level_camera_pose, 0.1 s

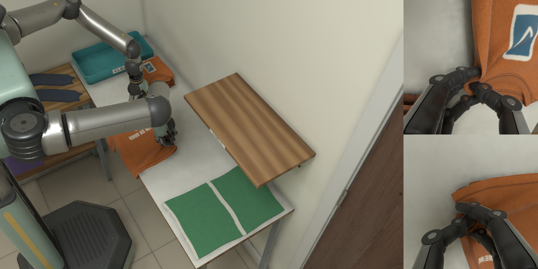R -138 1332 1026, 5 100 3, -85 6 -52, 0, tips 0 -3 142, 23 -13 140, 0 11 149, -23 -4 143. L -272 1338 1248, 0 100 0, -85 1 -53, 0, tips 0 6 142, 23 5 142, 0 -10 149, -23 13 140. Base. Camera 2130, 1 78 62, 100 -1 0
R466833506505600503415506448000t500500500i500500500m500500500r500500500 L432834562500600500415501447000t500500500i500500500m500500500r500500500 B500500500

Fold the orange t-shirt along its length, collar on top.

R468834508510599506415511448000t500518488i500499499m500479491r500495497 L434836563t500482489i500505497m500522490
